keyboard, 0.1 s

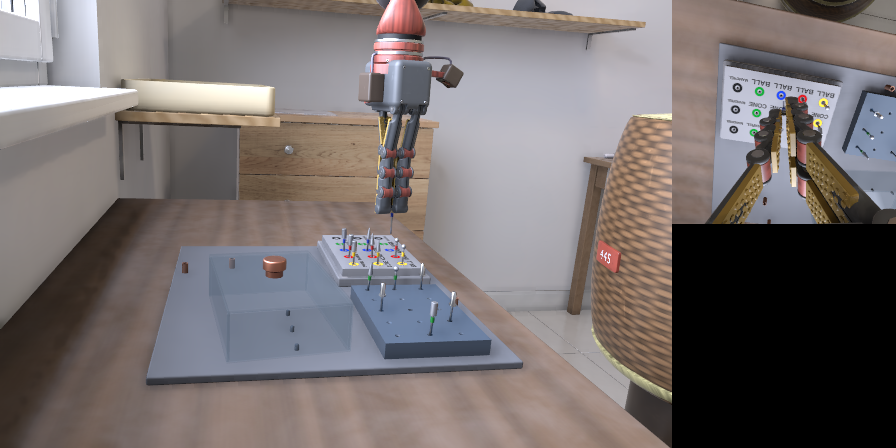R 80 148 746, 1 100 -1, 40 -1 -92, 4. Camera 251, 1 24 97, 100 -6 0

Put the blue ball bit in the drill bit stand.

> f5 x4
